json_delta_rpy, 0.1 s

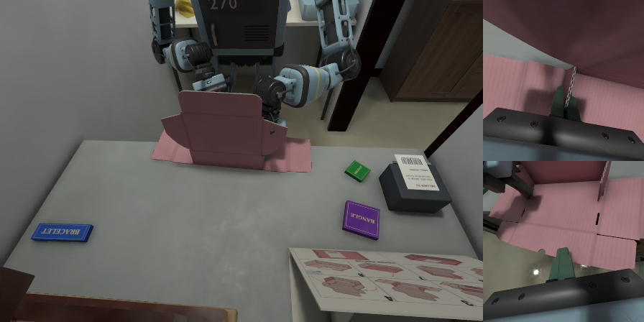R 335 -67 820, 57 34 -75, 39 -91 -12, 0. L 515 102 798, 35 -3 -93, -5 -100 1, 3. Base. Camera 980 89 1390, -60 -8 -80, -8 100 -4

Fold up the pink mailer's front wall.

{"right": {"position": {"x": -15.0, "y": 7.9, "z": -0.6}, "rotation": {"roll": 0.9, "pitch": -1.2, "yaw": 2.6}}, "left": {"grip": 0.00}}
